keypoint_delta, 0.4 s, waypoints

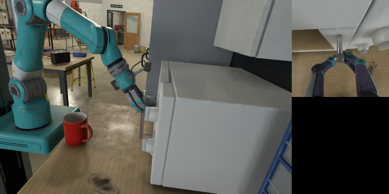R 11 225 486, 58 81 -6, -10 0 -99, 1, tips 0 -9 121, 10 4 122, -10 8 123. Camera 398, 3 37 93, 100 -8 0

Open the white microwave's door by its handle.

R427498534498502482495502491t500527482i500482490m500476486
